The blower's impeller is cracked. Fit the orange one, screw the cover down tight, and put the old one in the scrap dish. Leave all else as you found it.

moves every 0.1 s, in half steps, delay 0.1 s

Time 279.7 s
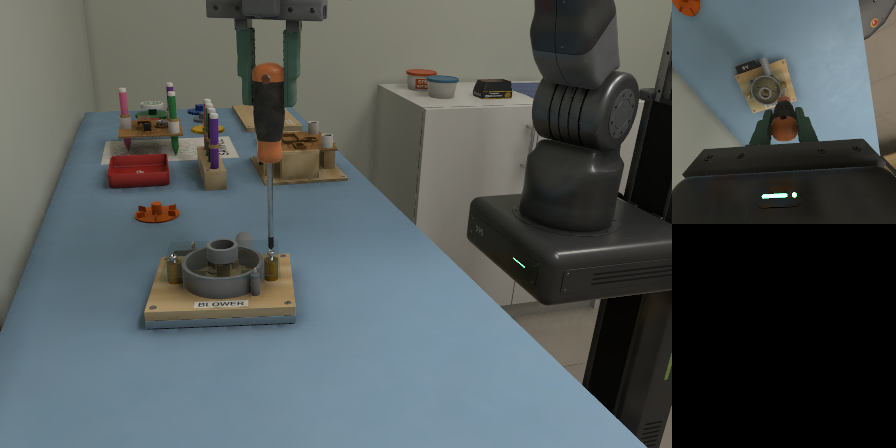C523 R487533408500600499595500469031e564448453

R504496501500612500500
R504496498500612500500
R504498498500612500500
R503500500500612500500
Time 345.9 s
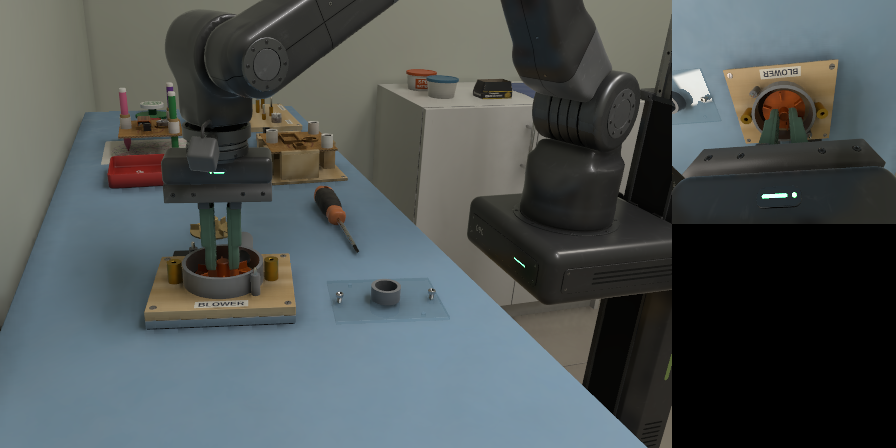C523 R473579406500600500401500488014e541467438

hold
R500506503
R500496503
R500494503
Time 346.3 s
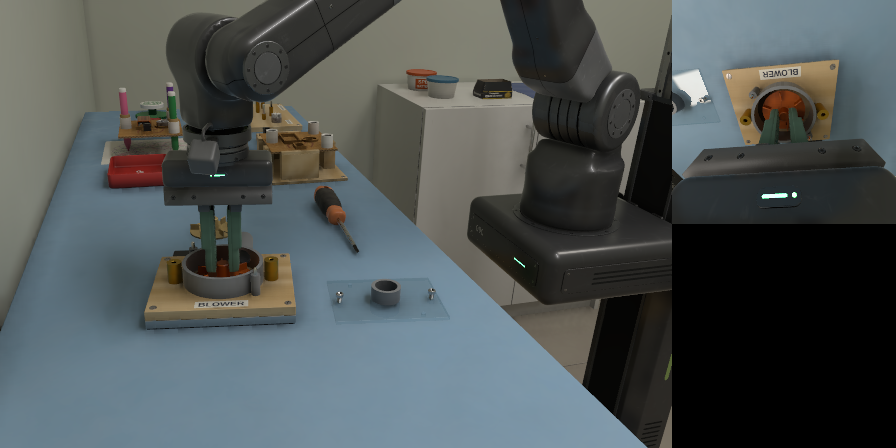C523 R473579406500600500401500488014e541467438

hold
hold
R503498503
hold
hold
hold
R502498501
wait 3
R502498501500500500521
hold
hold
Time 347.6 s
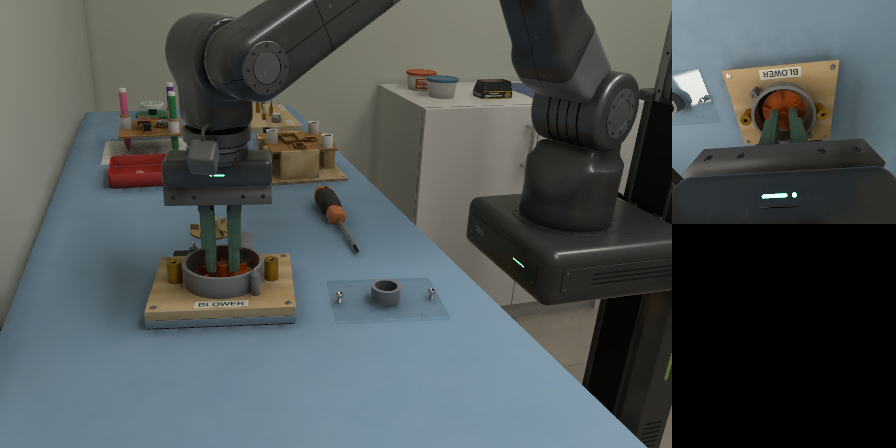C523 R473579406500600500401500488016e542467438

hold
hold
hold
R500494503
R500478503
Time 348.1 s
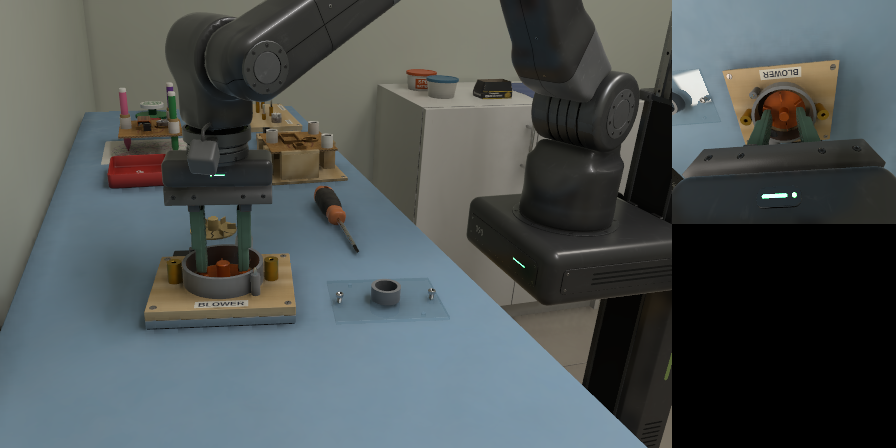C523 R473579406500600500401500488035e542467438

R503460503500500500515
R510448503
R520446501
R546468501
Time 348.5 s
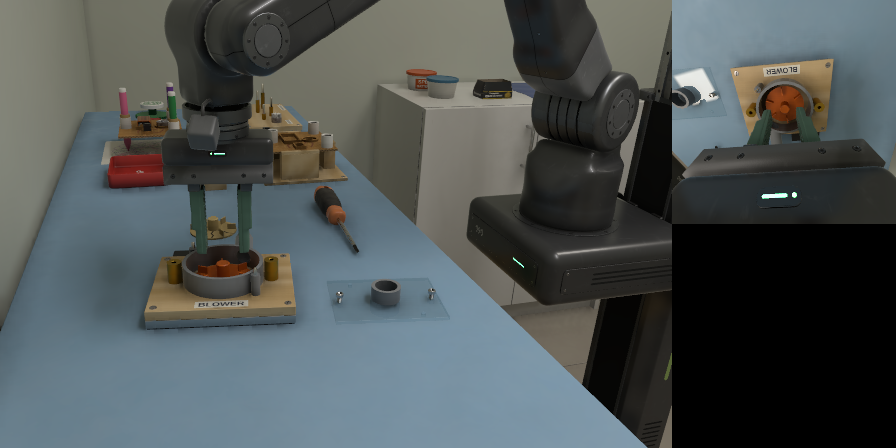C523 R475569406500600500401500488050e546462441

R568492502
R587508501
R598516500
R604518499
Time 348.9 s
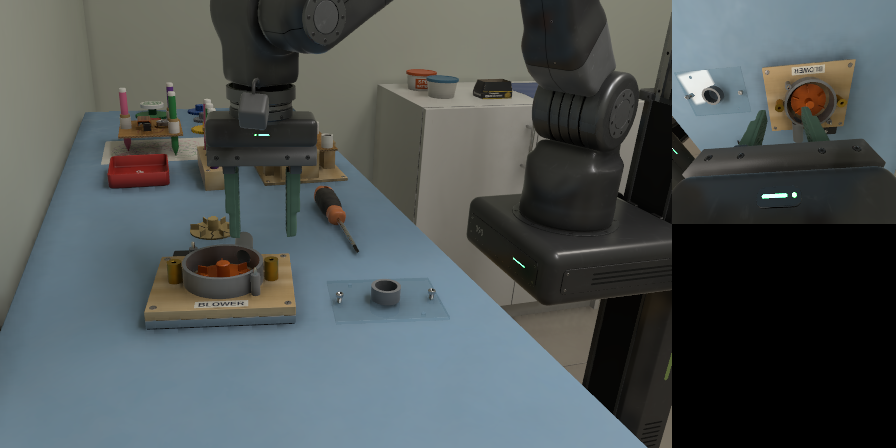C523 R490569406500600500401500488050e557455443

R602518501
R597518501
R587516501
R566510502
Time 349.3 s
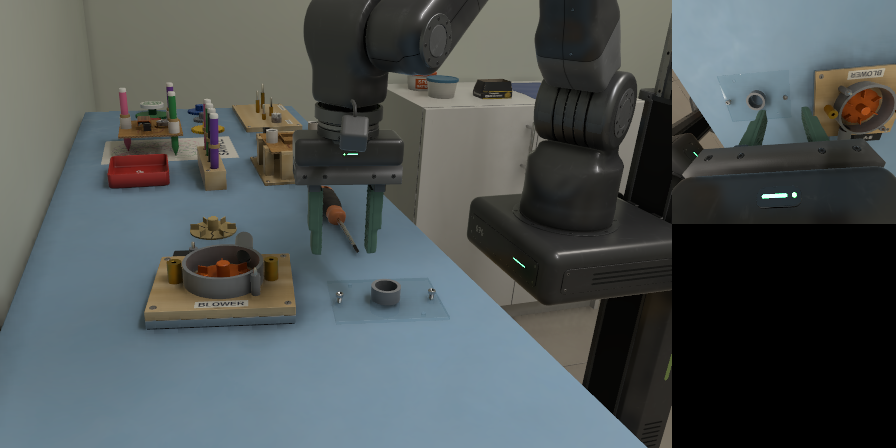C523 R512574406500600500401500488050e567450444

R543506501
R520504501
hold
hold
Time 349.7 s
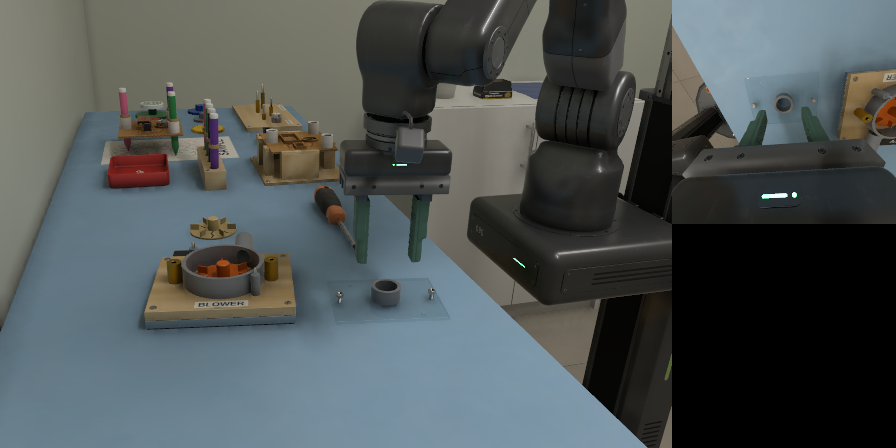C523 R519575405500600500401500488050e570449444

hold
R502512501
R502526501
R502534501
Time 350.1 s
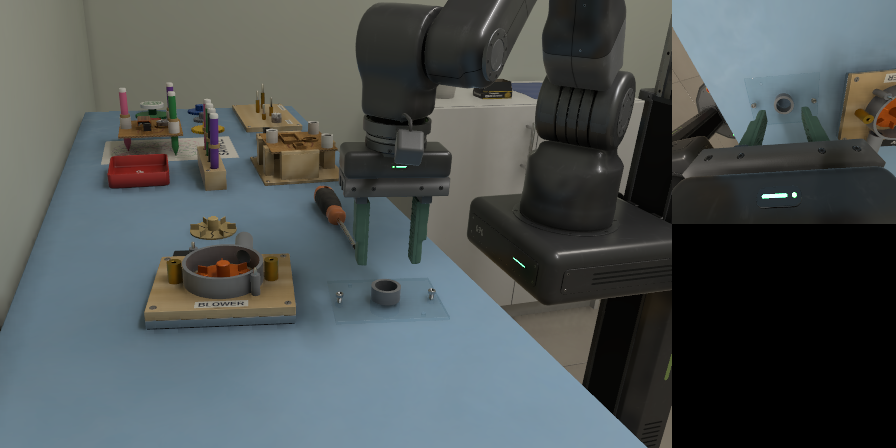C523 R519577405500600500401500488050e569451443

R500536500
R502534501
R502528501
R500516503
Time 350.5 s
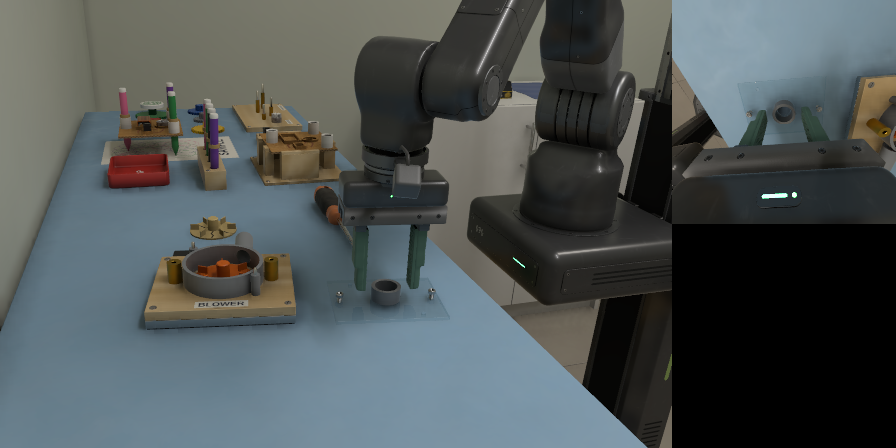C523 R519585405500600500401500488050e565454438

hold
hold
R502498501
R502498501500500500494
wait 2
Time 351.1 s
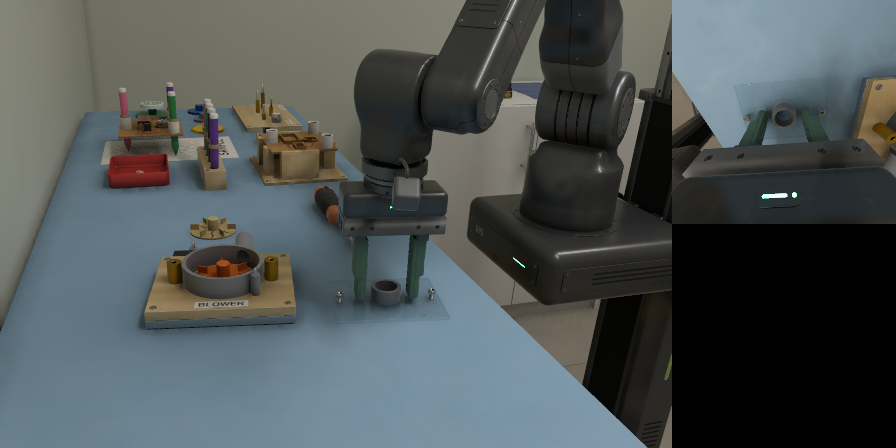C523 R519586405500600500401500488050e565454438

hold
hold
R502498501500500500494
hold
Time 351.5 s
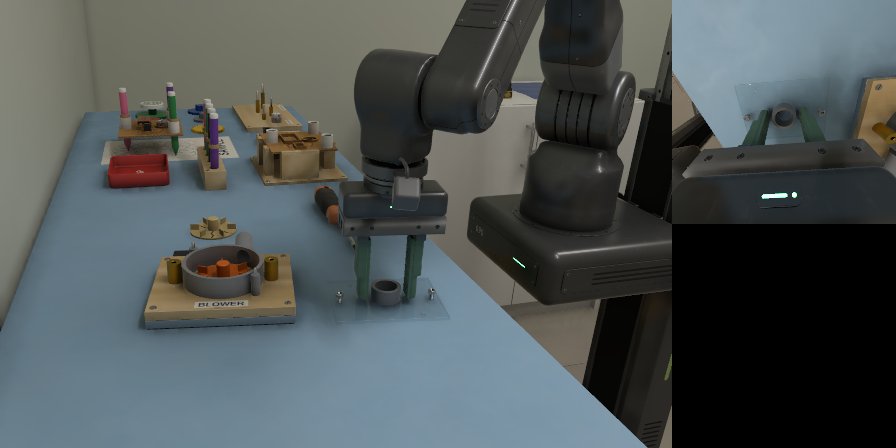C523 R519586405500600500401500488038e565454438

R500498503499500502494
R500500503
R502500501500500500494
hold
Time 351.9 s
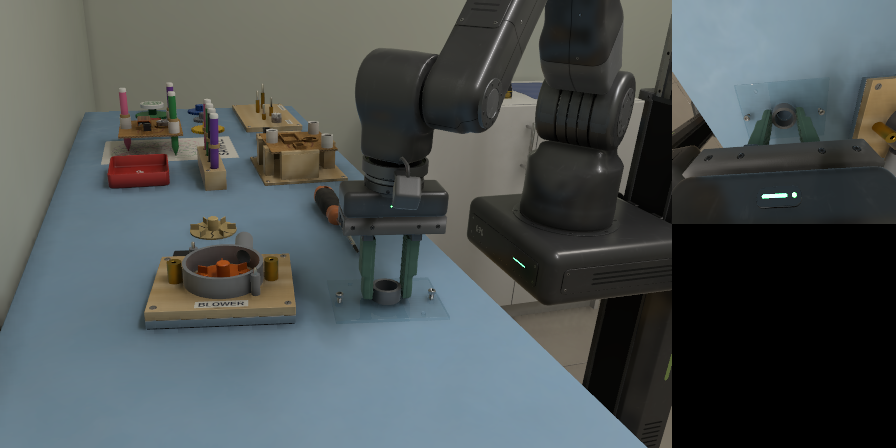C523 R519586405500600500401500488034e565454438

hold
R500496503
R500482503
R502464501
R502438501
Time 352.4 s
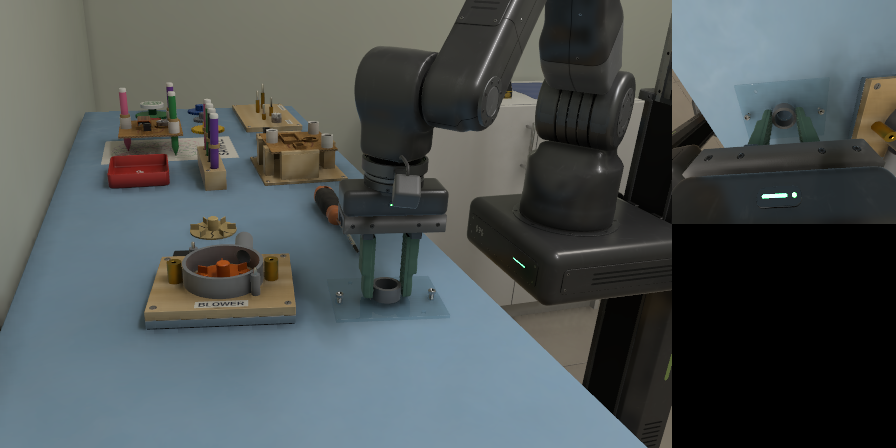C523 R519584405500600500401500488033e567452440

R500416503
R499404502
R493410502
R475434503
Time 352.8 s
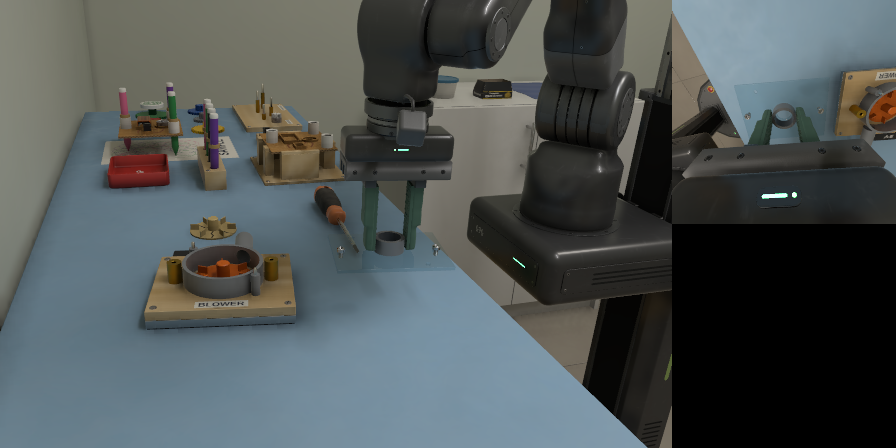C523 R519566405500600500401500488033e574446450

R452464502
R426492502
R408510502
R399518503
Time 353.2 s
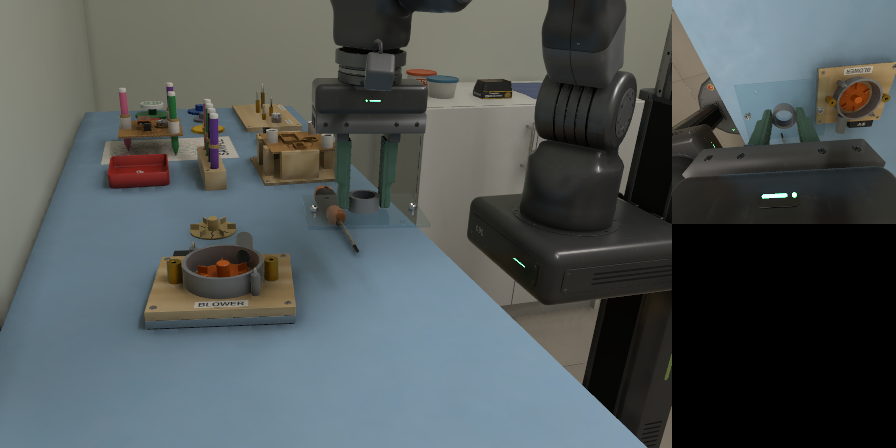C523 R504560405500600500401500488033e567449448

R398518505
R399516503
R404516504
R421516502
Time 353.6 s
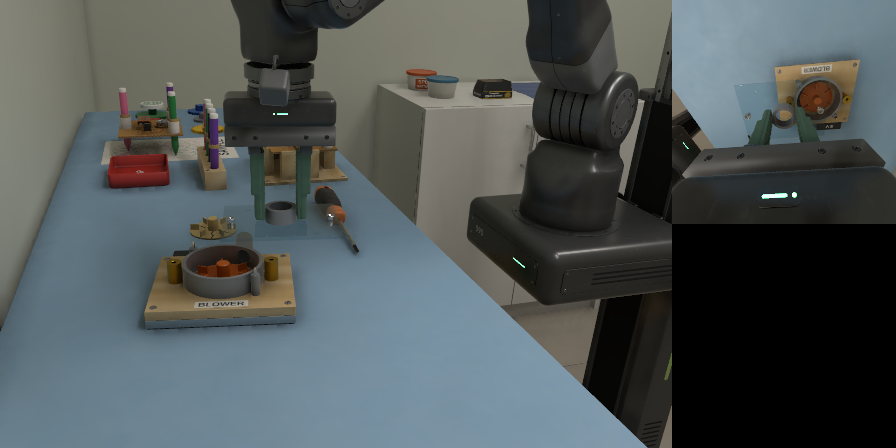C523 R484564406500600500401500488033e551458443

R443518503
R470524502
R492528501
R499518502
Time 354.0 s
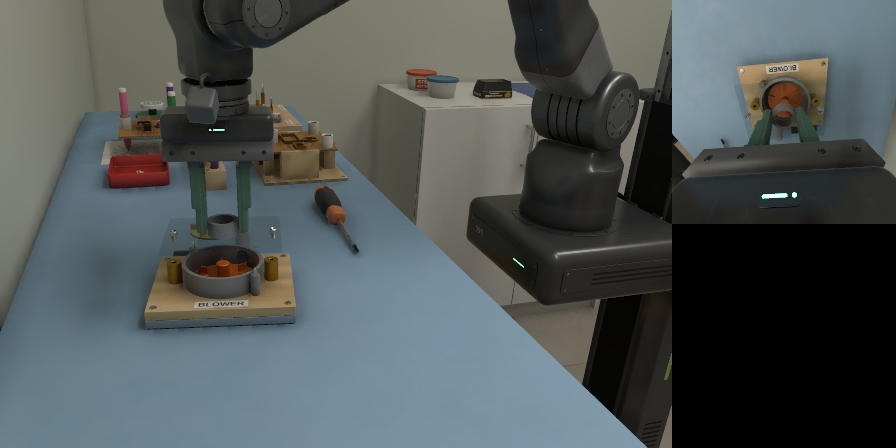C523 R473570406500600500401500488033e545463440

R502504501
hold
hold
R502504501
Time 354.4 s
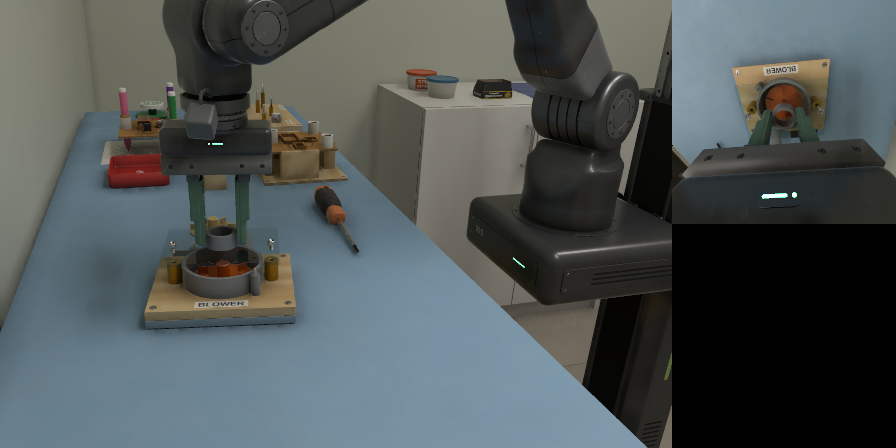C523 R473571406500600500401500488033e544464440

R502508501500498500500
R502510501
R503510503
R503512503
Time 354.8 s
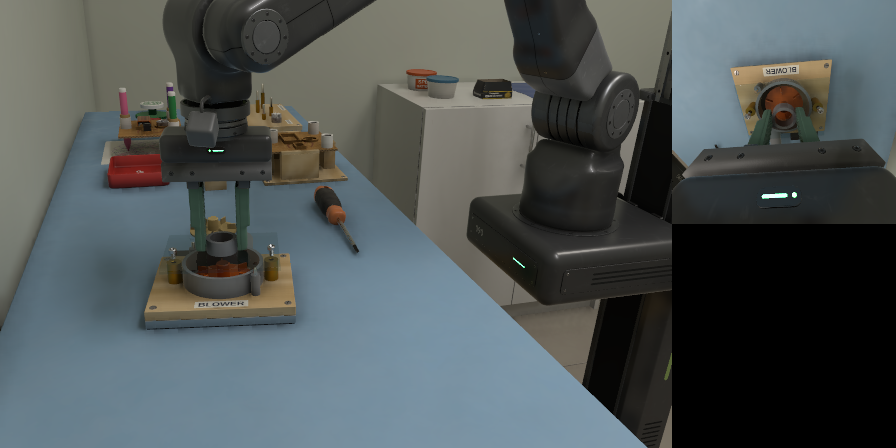C523 R473573406500600500401500487033e544464440

R500512503
hold
hold
R502502501500500500517
hold
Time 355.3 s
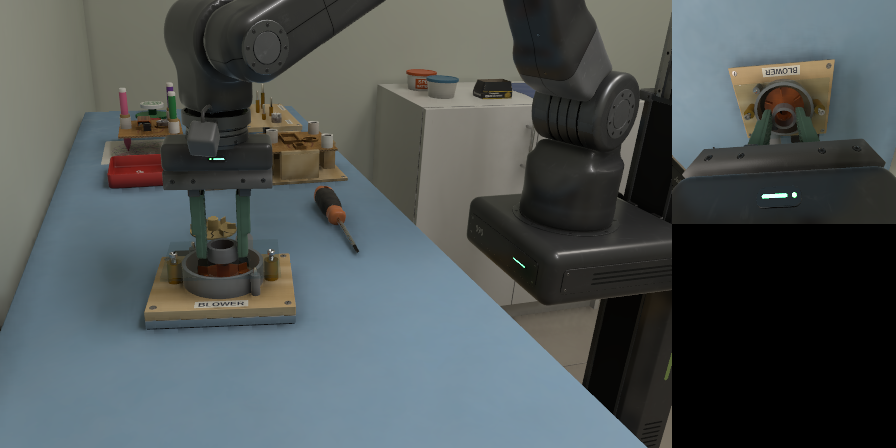C523 R473575406500600500401500488033e543465439

hold
hold
R502494501
R502480501
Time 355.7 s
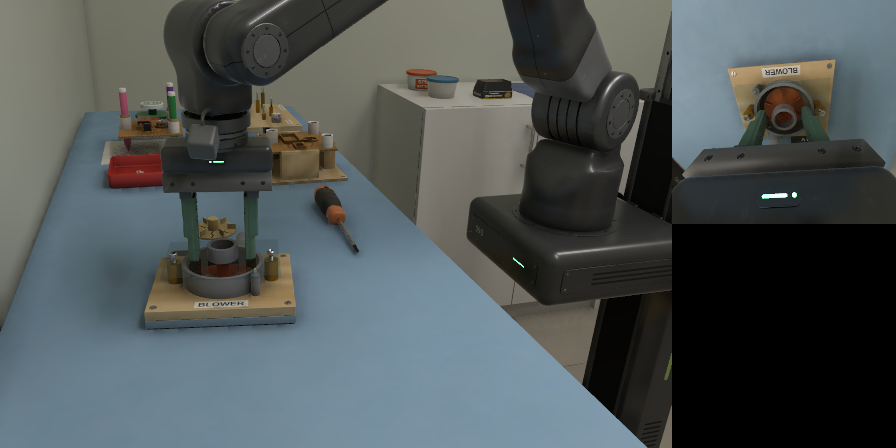C523 R473575406500600500401500488050e543465439

R500466503
R505456509497500500500
R509454520496500499500
R517468540490498497500
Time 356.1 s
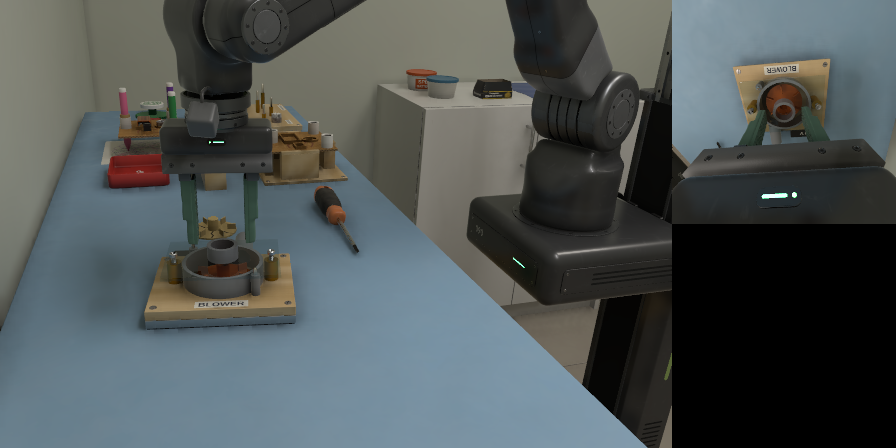C523 R474567408500600499401500488050e546461443

R523490560484496497500
R532504578480496496500
R536508586477496497500
R538510590475494495500
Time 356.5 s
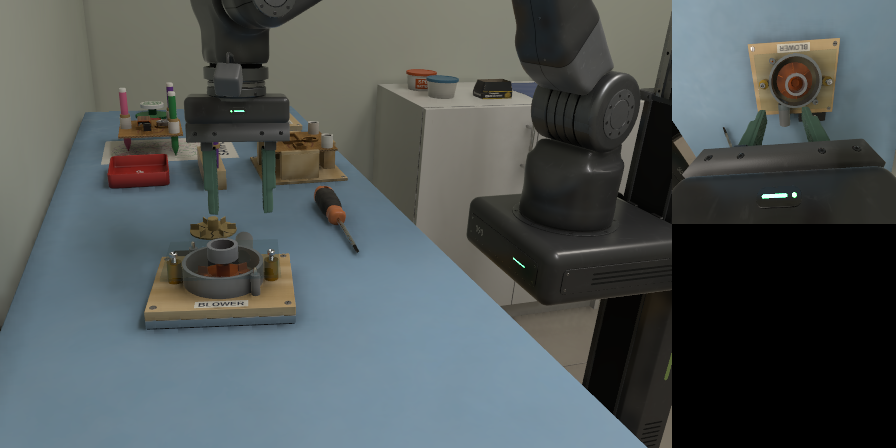C523 R479566421503599486401501485050e550454455

R538508590477494494500
R538508590477494494500
R538508590477494494500
R538508590477496494500
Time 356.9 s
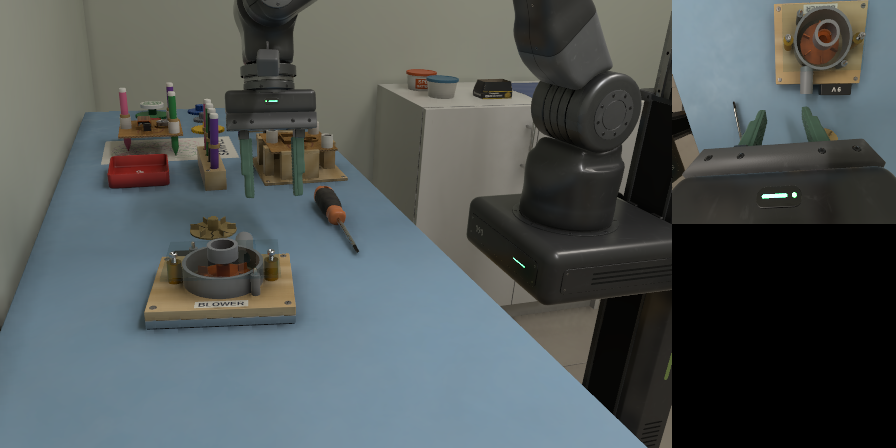C523 R487569440507595468402501480050e552450468

R539508588475496495500
R539508588477494497500
R539508588478494495500
R536508583478494495500
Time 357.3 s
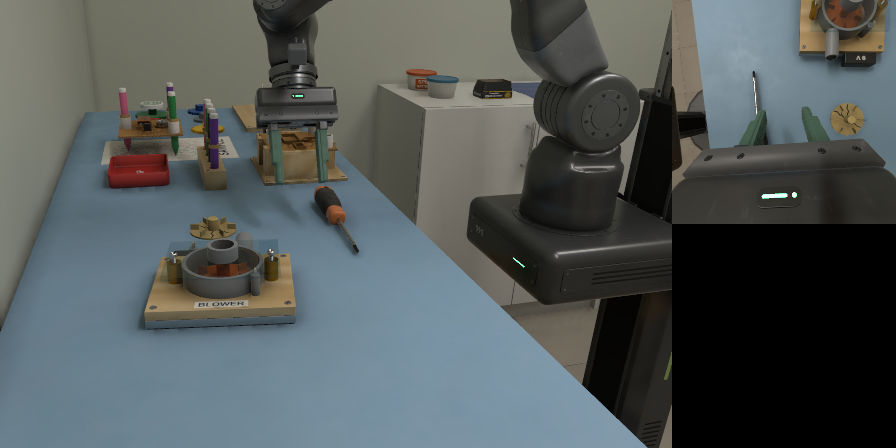C523 R495571460512587452403500477050e550450481

R533506573481494495500
R525504554487496497500
R516504534491498498500
R510502516
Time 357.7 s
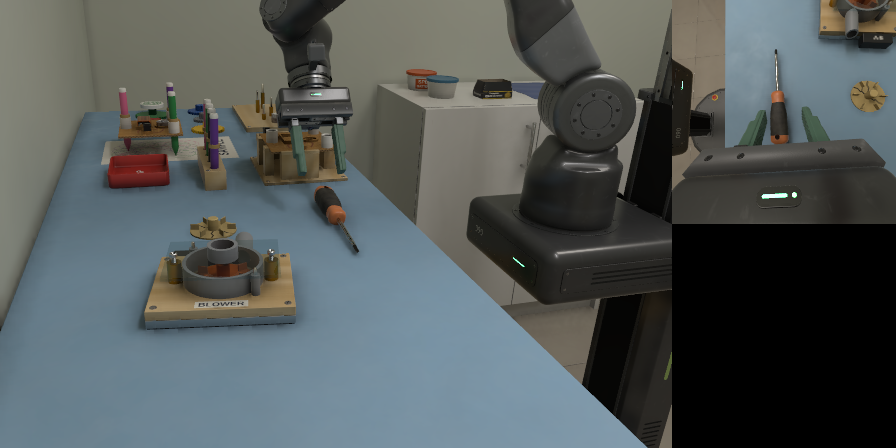C523 R501572474515579441403499474050e547452490

R503500505
hold
R501498498
hold
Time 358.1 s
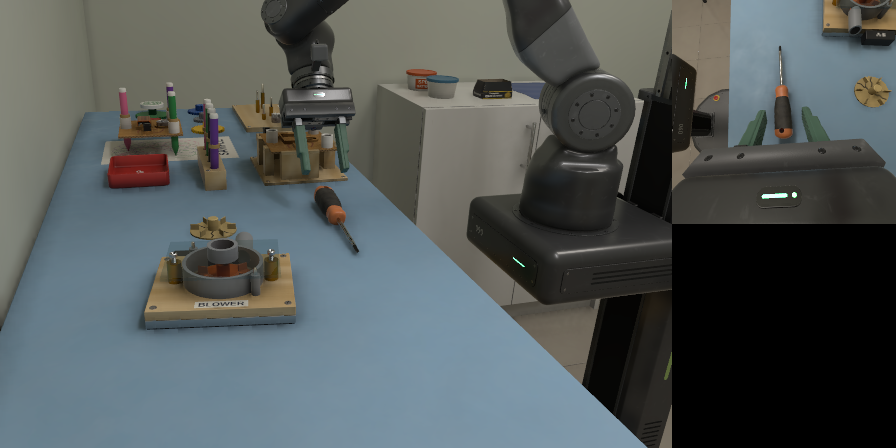C523 R501572476516579441404500474050e547452490

hold
hold
R503500497
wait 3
R503508500
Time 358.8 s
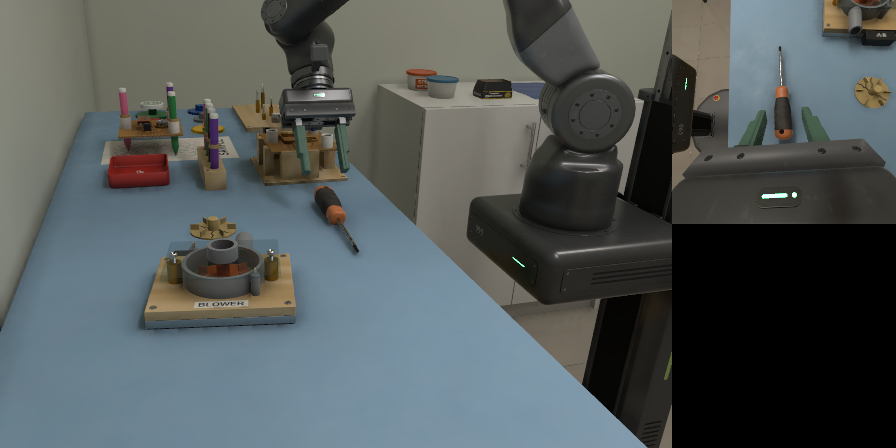C523 R502572475516579441404500474050e547452490

R504520501500502500500
R506532502500504500500
R506538502
R504538501500502500500
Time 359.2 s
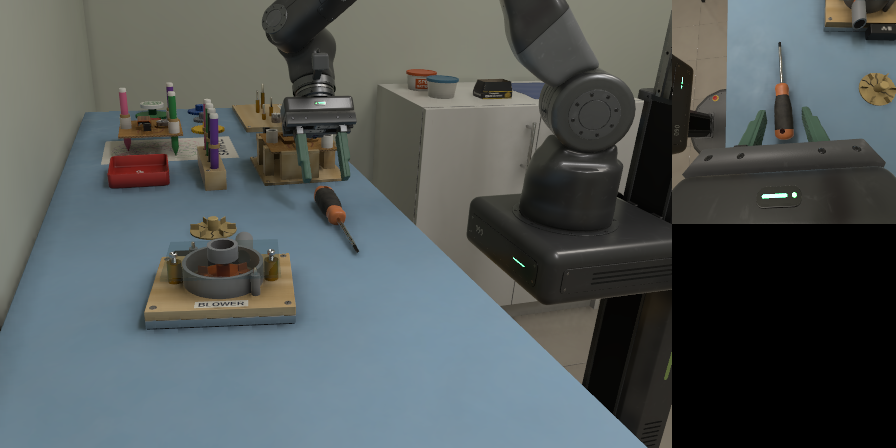C523 R502579476515579440403500475050e542455491

R504534501
R503528500
R503524500
hold
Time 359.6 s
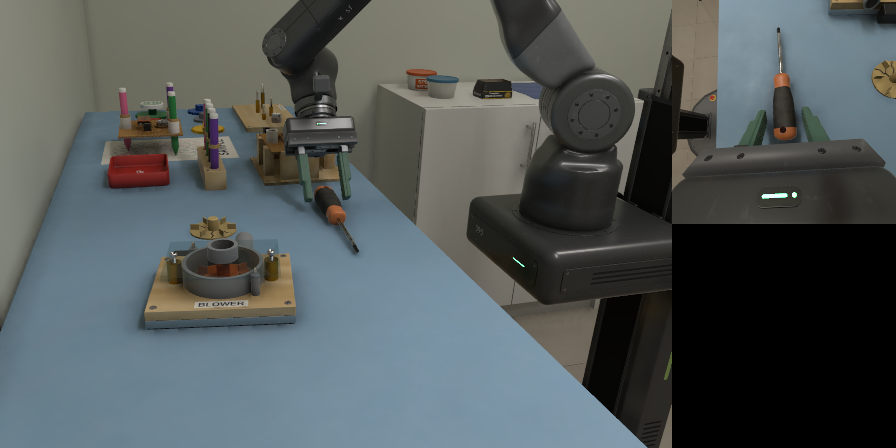C523 R503586476515579440403500476050e537458492

R502504501
hold
hold
R501498498500500500492
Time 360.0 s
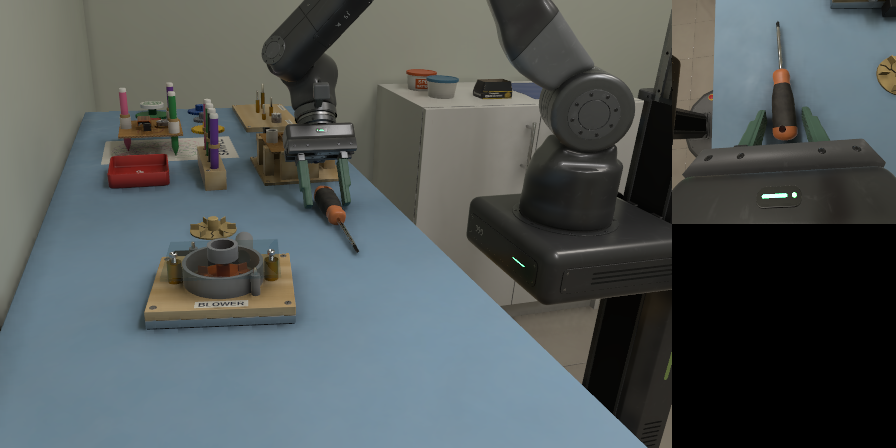C523 R502586476515579440403500476050e537458492

hold
hold
hold
R503498500500500500492
hold
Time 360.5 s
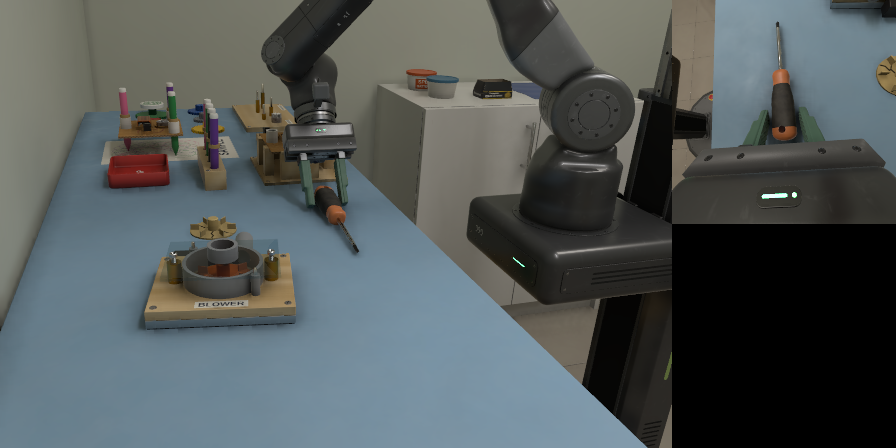C523 R503586476515579440403500476034e537458492

R503498500500500500492
hold
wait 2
R501496498502500501492
R502486501506500502500
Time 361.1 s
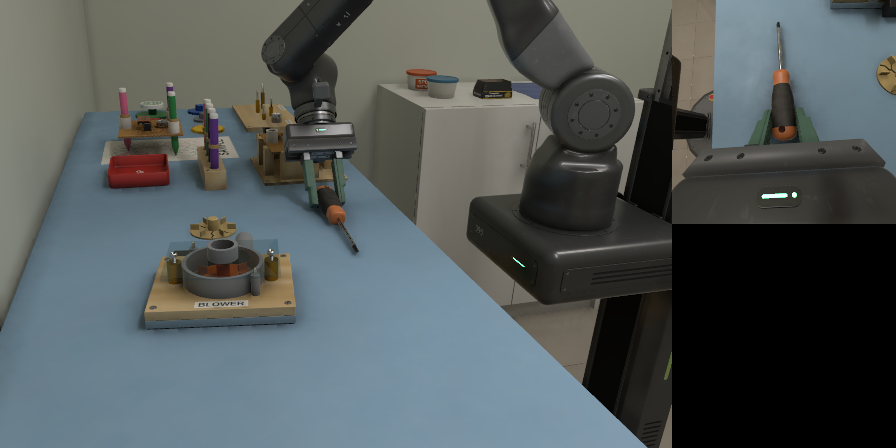C523 R503586476515579440403500476033e537458492

R500472503512500504500
R501450506523500506500
R501432508535500508500
R501420506545500511500
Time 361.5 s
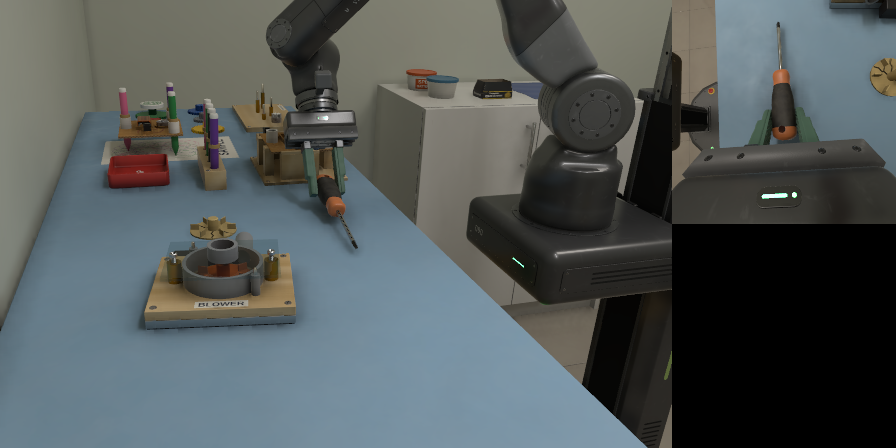C523 R502578477512587452403500476033e550450486

R501418498551500513500
R503422493554500513500
R503428490554500513500
R504434483555500514500
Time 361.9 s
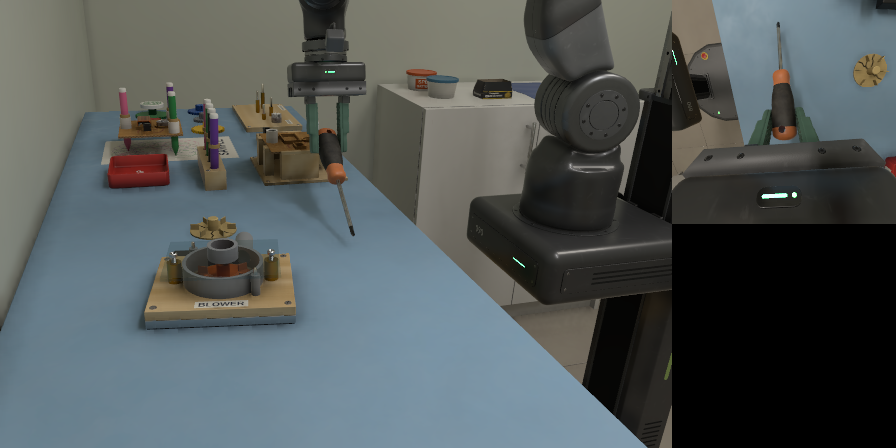C523 R503561477503599489403500476033e573441478

R506442477555500514500
R508448471554500513500
R509452466553500515500
R510460462555500514500
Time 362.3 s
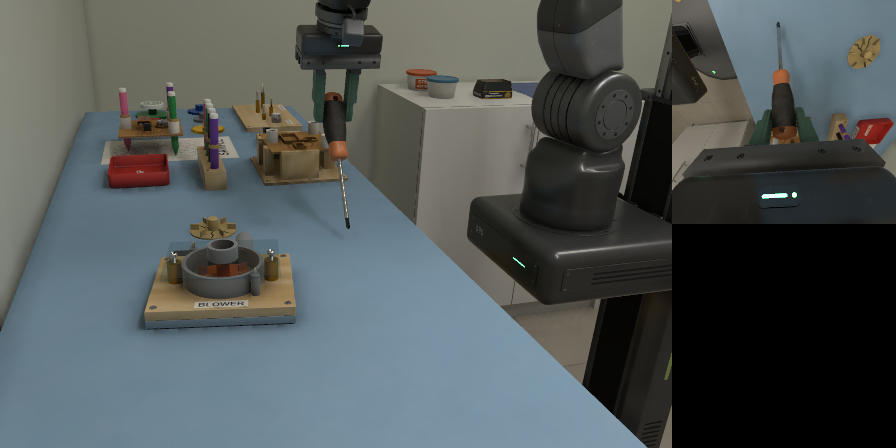C523 R504548471493595531403500475033e581440472

R510470459555500514500
R510478456555500514500
R513486456553500515500
R512498460545500511500
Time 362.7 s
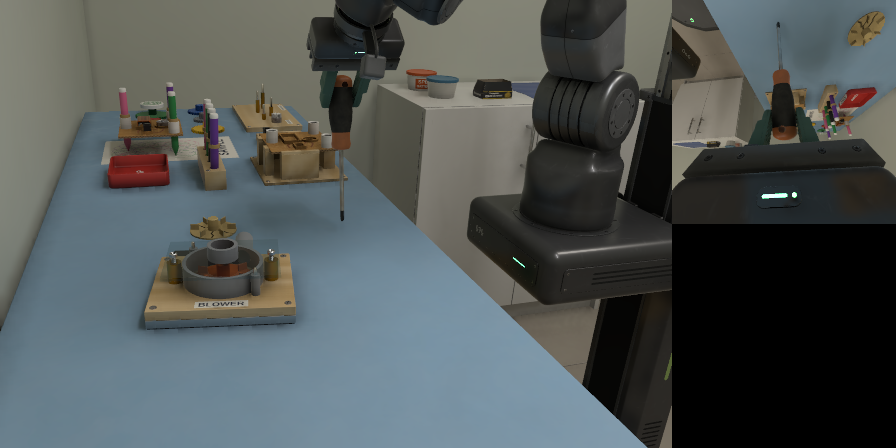C523 R506542462483572567403500475033e575443459

R508508468536502509500
R505522481523502506500
R503530493
R503524500494500498500
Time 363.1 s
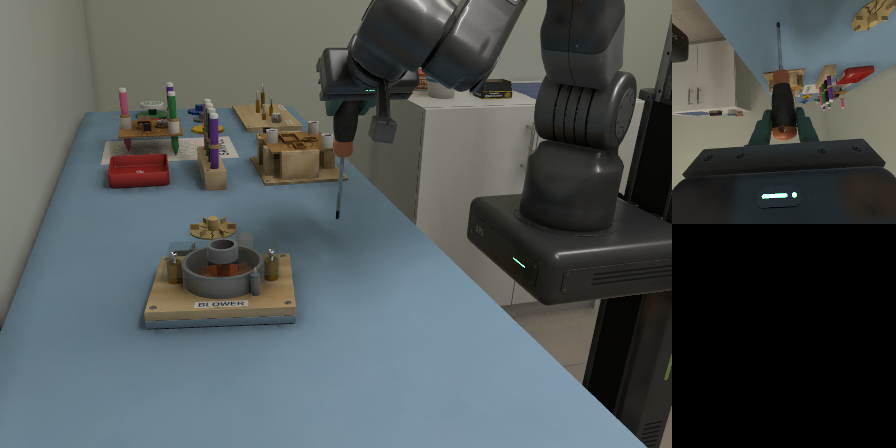C523 R508545455479553582403500476033e569449447

R503512500481500495500
R502510501468500492500
R503510503462500490500
R503510503460500488500
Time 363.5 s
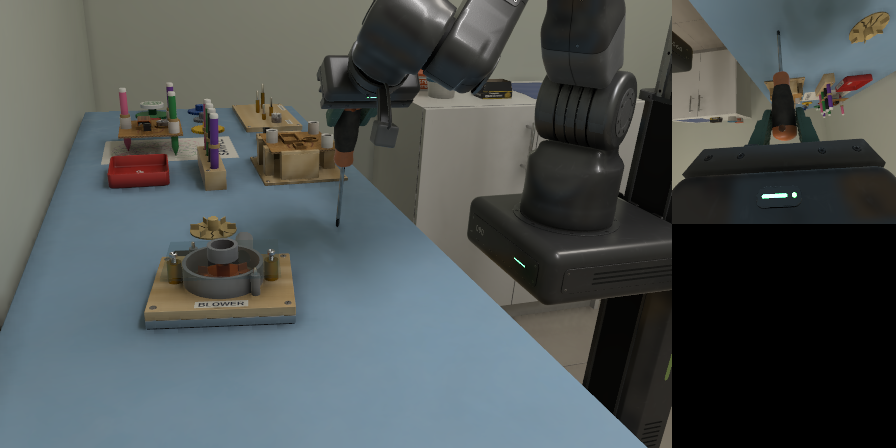C523 R508547455481568571403499475033e572446453

R502510501460500486500
R502510501462500487500
R503510500460500488500
R503510500460502488500
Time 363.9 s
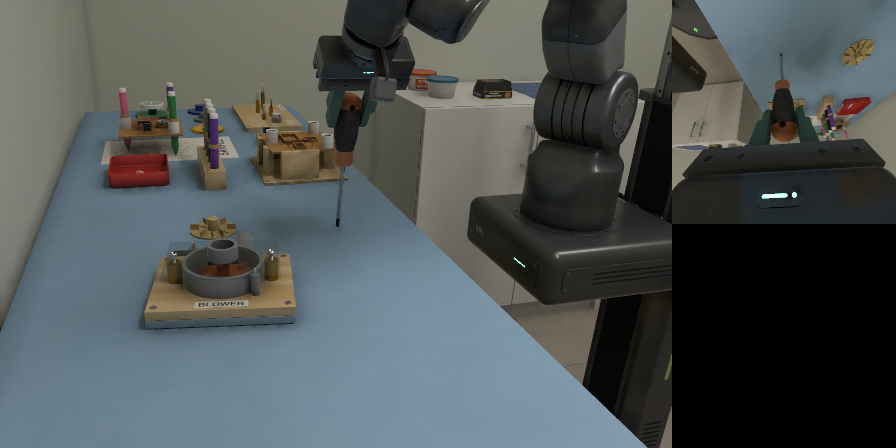C523 R508548454486583553403499475033e578442463

R503508500460502488500
R501508498460500488500
R501508498462500490500
R501506498466500491500
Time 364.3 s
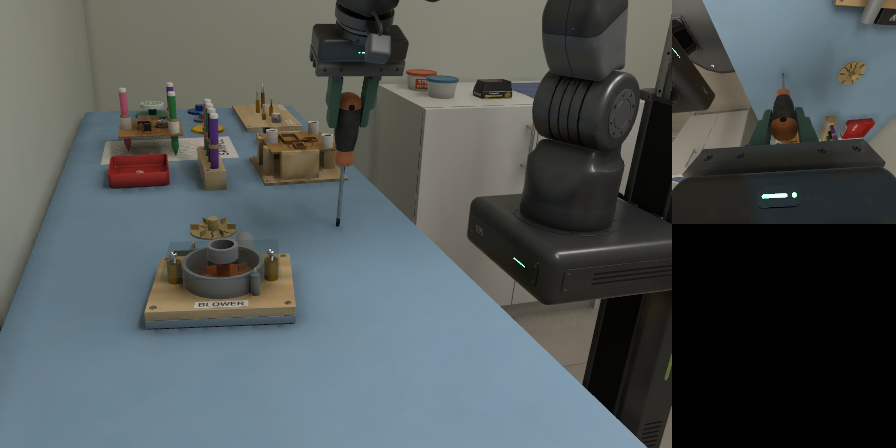C523 R508548454493596526403499476032e581440470

R501506498472500493500
R501506498484500495500
hold
hold
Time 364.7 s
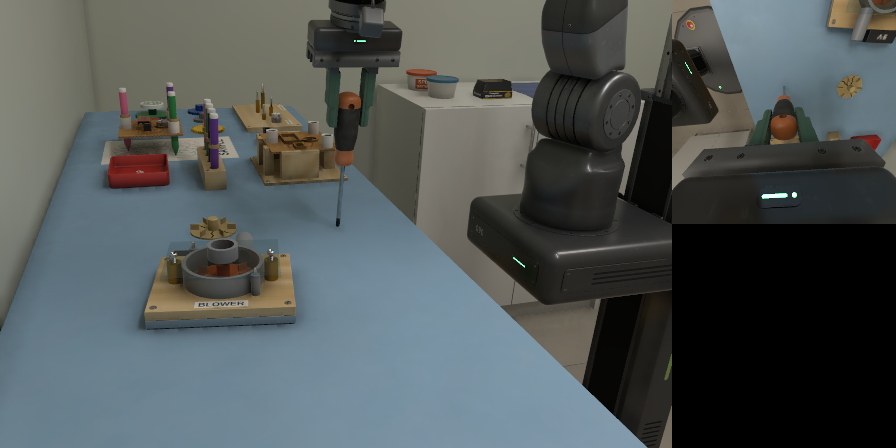C523 R508548454496599515403500476032e582440472

hold
R503488500496500499490
R503470500496498499500
R500452500498494499500
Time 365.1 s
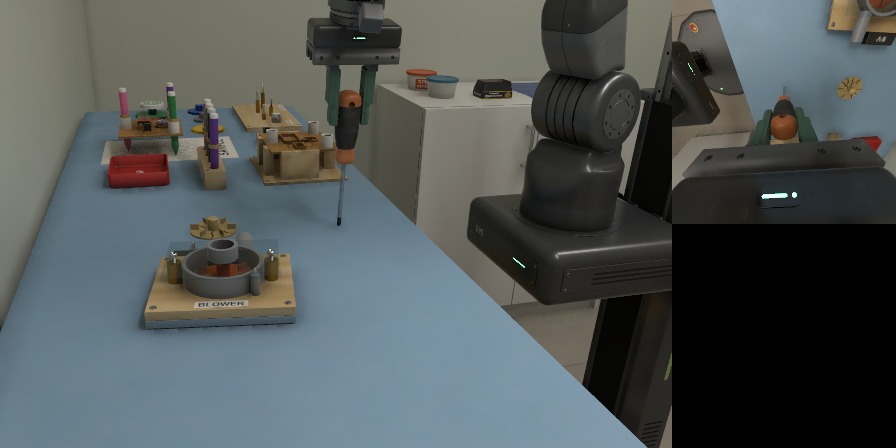C523 R508544454497599513403500475031e584439473

R497446497500486500500
R495456491501468498500
R493470484501450496500
R489482476501430493500
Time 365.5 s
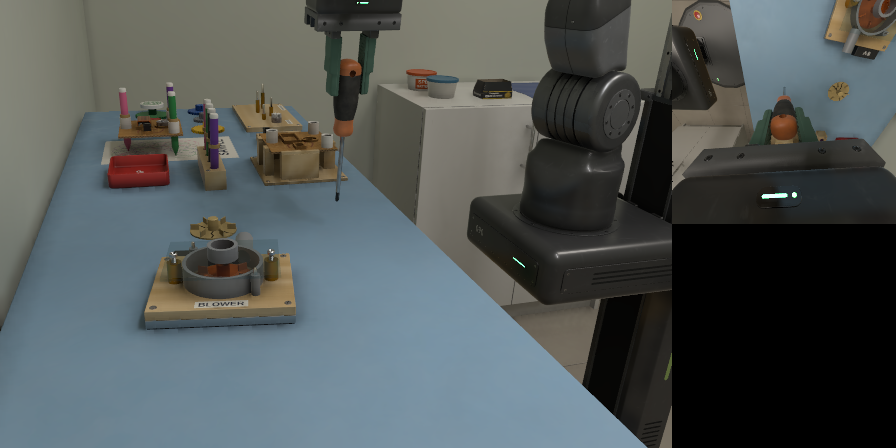C523 R507536452496599513412502453031e587439475

R487490471500416490500
R487492471500410490500
R486492470500406490500
R486492470502404491500
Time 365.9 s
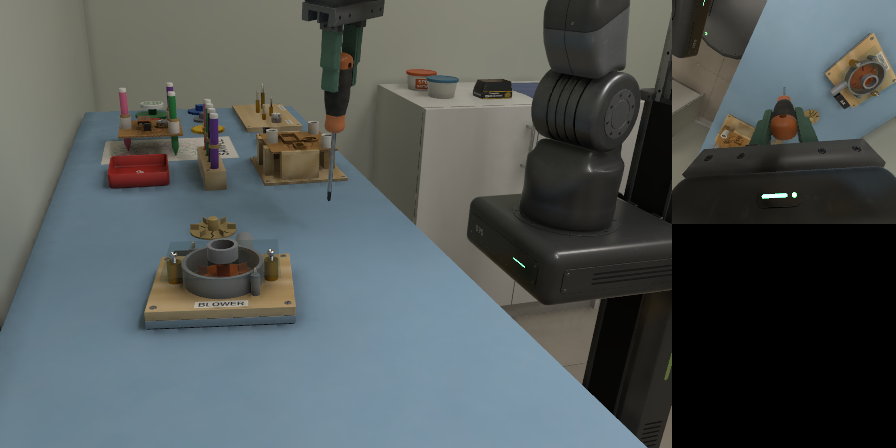C523 R504534445496599510460508409031e584439473

R486492470502406491500
R486490470499406492500
R486490470499404492500
R487490471501404493500
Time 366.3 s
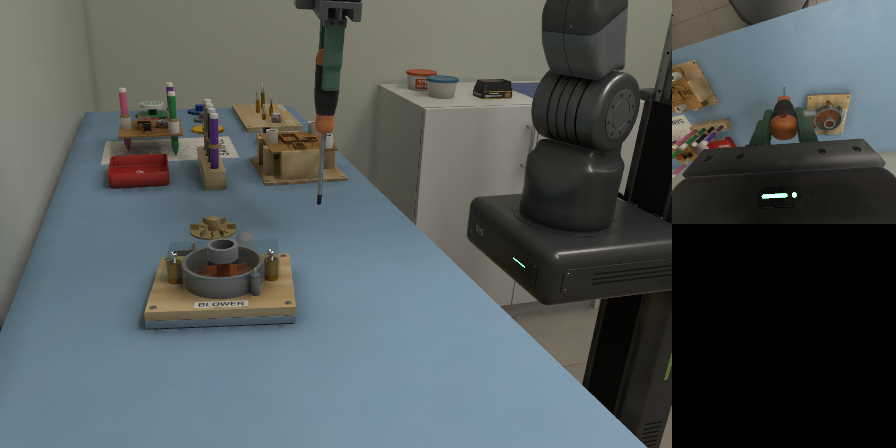C523 R501532438496600507532508405031e581440470

R488492470503404493500
R487492469502404494500
R486490470501406493500
R487490471501406493500
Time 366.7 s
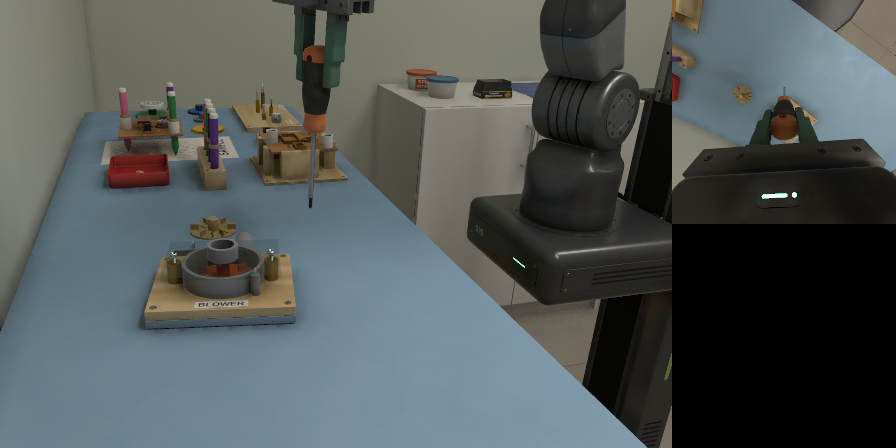C523 R497531431497600506587506450031e578441466

R487490471501404496500
R487492471501404496500
R486492470501404496500
R486490470501404496500
